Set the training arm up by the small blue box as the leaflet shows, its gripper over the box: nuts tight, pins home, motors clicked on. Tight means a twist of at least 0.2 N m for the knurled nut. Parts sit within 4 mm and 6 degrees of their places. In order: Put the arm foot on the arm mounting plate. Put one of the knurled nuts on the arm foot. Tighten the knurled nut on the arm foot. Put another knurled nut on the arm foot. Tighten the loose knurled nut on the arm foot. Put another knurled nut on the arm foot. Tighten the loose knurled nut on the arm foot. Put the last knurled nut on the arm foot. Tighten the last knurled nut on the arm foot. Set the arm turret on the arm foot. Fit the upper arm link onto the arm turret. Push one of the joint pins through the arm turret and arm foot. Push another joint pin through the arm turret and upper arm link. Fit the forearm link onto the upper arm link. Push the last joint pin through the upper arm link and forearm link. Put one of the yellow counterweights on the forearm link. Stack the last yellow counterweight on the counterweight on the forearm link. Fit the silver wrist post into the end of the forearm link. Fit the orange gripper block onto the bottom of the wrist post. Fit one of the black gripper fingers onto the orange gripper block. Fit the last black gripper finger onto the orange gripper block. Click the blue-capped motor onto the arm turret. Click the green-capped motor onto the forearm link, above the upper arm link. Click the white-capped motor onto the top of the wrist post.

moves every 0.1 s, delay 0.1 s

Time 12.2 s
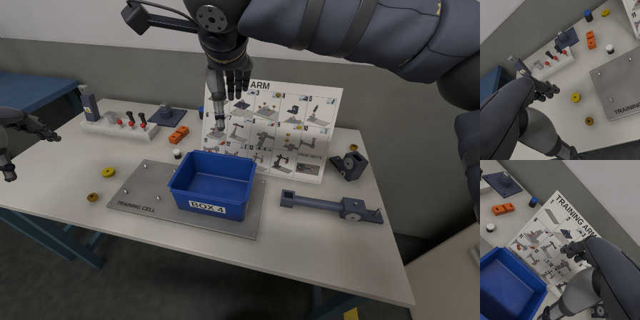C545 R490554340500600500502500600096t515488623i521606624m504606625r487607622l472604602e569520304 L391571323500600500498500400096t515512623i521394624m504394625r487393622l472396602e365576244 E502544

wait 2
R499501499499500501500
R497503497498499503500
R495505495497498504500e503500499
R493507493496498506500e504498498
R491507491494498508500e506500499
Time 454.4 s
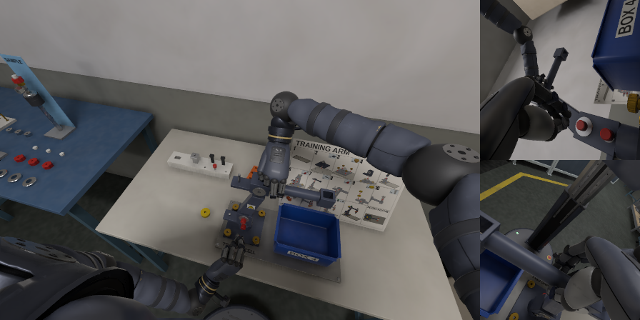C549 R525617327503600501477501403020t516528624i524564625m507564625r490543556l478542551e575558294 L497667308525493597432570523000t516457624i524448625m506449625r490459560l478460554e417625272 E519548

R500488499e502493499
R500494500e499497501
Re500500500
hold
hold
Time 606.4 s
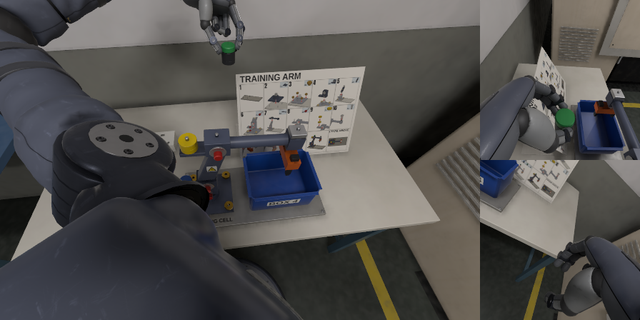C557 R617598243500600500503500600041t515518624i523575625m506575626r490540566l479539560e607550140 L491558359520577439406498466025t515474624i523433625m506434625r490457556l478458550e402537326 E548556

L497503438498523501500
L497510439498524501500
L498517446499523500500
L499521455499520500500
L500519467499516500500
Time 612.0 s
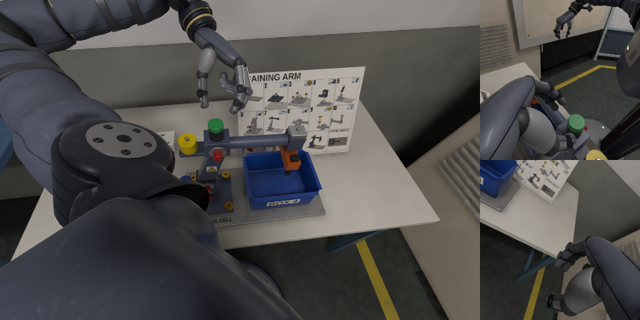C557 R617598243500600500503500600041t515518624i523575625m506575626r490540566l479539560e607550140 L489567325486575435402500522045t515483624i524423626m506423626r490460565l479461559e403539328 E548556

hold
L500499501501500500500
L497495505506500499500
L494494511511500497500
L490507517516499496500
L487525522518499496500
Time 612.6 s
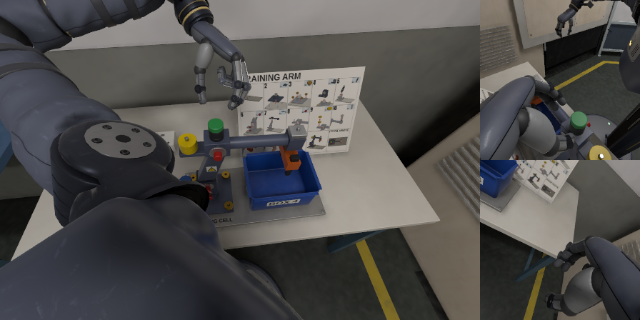C557 R617598243500600500503500600041t515518624i523575625m506575626r490540566l479539560e607550140 L487566329488582444402501522045t515483624i524423626m506423626r490460566l479461559e401537324 E548556

L486541524518500496500
L487551524517500496500
L488556522516500496500
L489558520514500497500
L491559517513500497500
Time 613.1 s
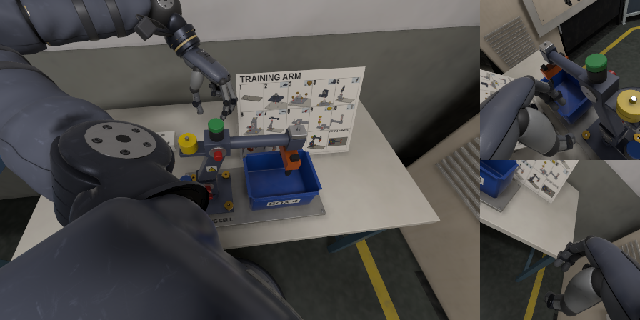C557 R617598243500600500503500600041t515518624i523575625m506575626r490540566l479539560e607550140 L480592343495596473402501522045t515483624i524423626m506423626r490460566l479461559e397534318 E548556

L492560515512500497500
L493560513511500498500
L494560511510500498500
L495556508509500498500
L496550506508500498500
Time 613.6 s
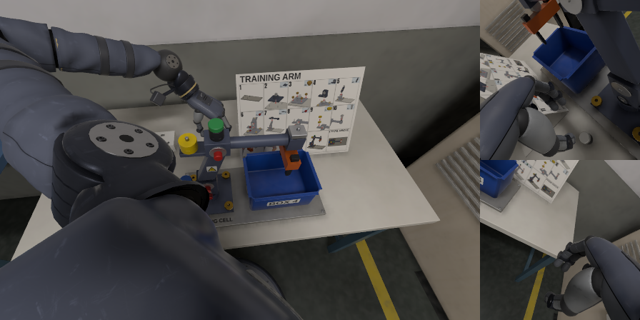C557 R617598243500600500503500600041t515518624i523575625m506575626r490540566l479539560e607550140 L476626351499600492402500522045t515483624i524423626m506423626r490460566l479461559e400538324 E548556

L498538503506500499500
L499525501504499499500
L500512500
L500503500
hold
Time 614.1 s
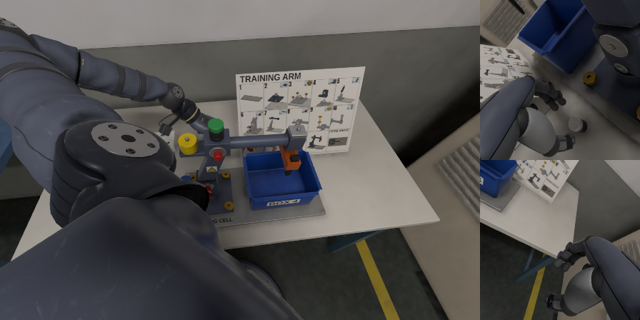C557 R617598243500600500503500600041t515518624i523575625m506575626r490540566l479539560e607550140 L475641352500600500402500521045t515483624i524423626m506423626r490460566l479461559e402542327 E548556

hold
L500507500
L499515501
L500520501500501501500
L500520500
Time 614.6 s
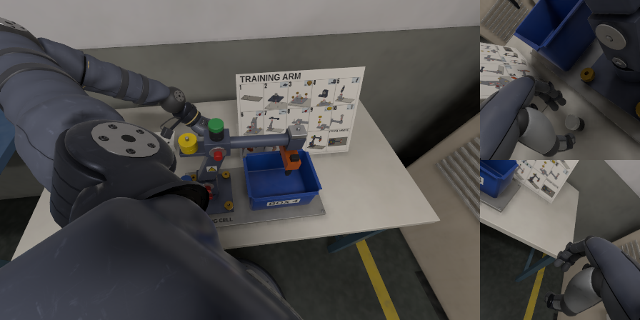C557 R617598243500600500503500600041t515518624i523575625m506575626r490540566l479539560e607550140 L475648353500600500402500522045t515483624i524423626m506423626r490460566l479461559e404544329 E548556

L500516499500500500500
L499511500
L500506500
hold
hold
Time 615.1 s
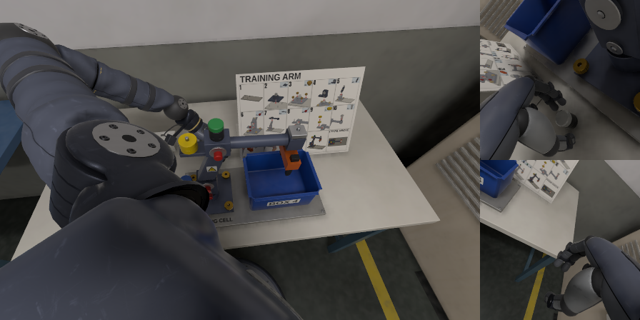C557 R617598243500600500503500600041t515518624i523575625m506575626r490540566l479539560e607550140 L475652353500600500402500522045t515483624i524423626m506423626r490460566l479461559e406547332 E548556

Lt500496500i500506500m501505500
Lt500495500m501506500
Lt500495500i500507500m500506500
Lt500495500i500507500m500506500
Lt500496500i500507500m500506500
Lt500496500i500507500m500506500
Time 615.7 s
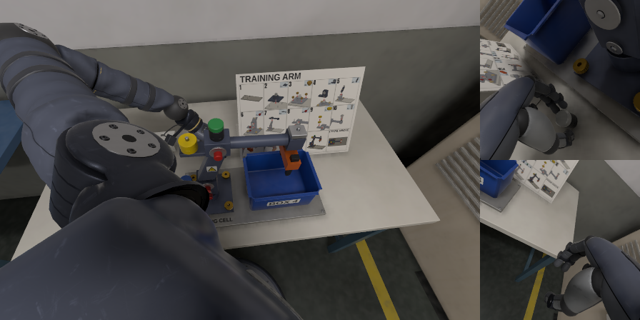C557 R617598243500600500503500600041t515518624i523575625m506575626r490540566l479539560e607550140 L475652353500600500402500522030t515477625i524432626m506431626r490460566l479461559e406547332 E548556

Lt500495500i500507500m500506500
Lt500495500i500507500m500506500
Lt500495499m500506499
Lt500497499i500504499m500502499
Lt501490498i499506498m500503498r500500499l500500499
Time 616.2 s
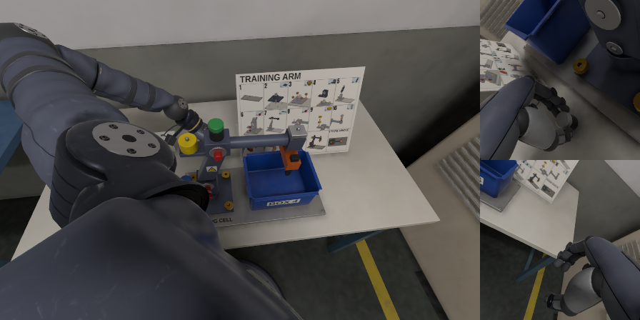C557 R617598243500600500503500600041t515518624i523575625m506575626r490540566l479539560e607550140 L475652353500600500402500522020t515474625i524439627m507439626r490460566l479461559e406547332 E548556

Lt502484496i498508497m499506497r500500497l500500497
Lt502480494i498510496m499508496
Lr500500497
Lt502481495i498512496m500508497r500500497l501499498
Ll501499498
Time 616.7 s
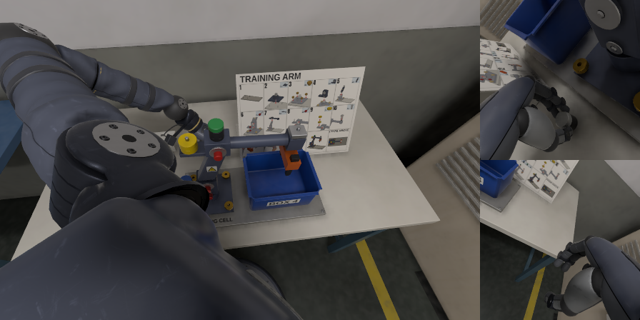C557 R617598243500600500503500600041t515518624i523575625m506575626r490540566l479539560e607550140 L475652353500600500402500522018t515472624i524439626m506439625r490460562l479460556e406547332 E548556

Lr500500497l501499498
L500498499r500500497l500500498
L501488499
L502475499r500499497l500500498
L506460497
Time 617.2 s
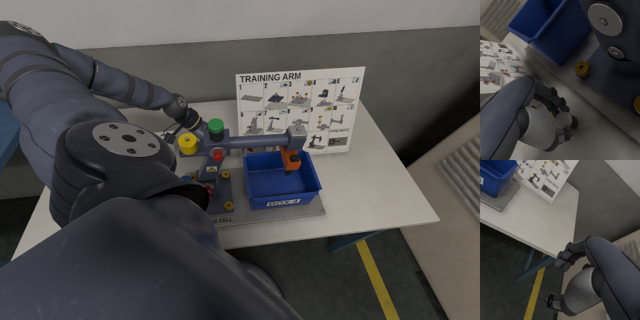C557 R617598243500600500503500600041t515518624i523575625m506575626r490540566l479539560e607550140 L475646352500600500402500522018t514472625i524439626m506440625r490459558l479460553e404544329 E548556

L510450494
L514444492r499499499l500499499
L517442491
L521443490
L524444488499500501500r500498499l500499499e496498494
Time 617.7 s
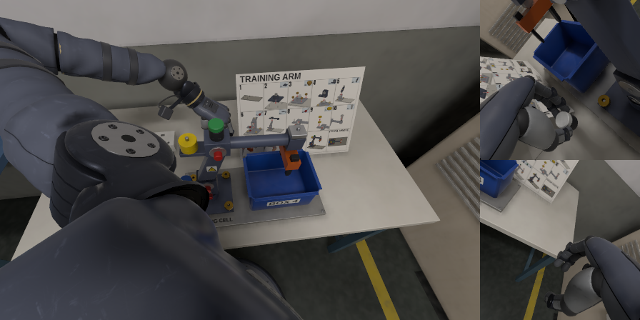C557 R617598243500600500503500600041t515518624i523575625m506575626r490540566l479539560e607550140 L485613348499600500402499522018t514472625i524440626m506440625r490458556l478459551e399535321 E548556

L526445486e499502499
L528447485
L531449484
L533450483
L536453482499501501500
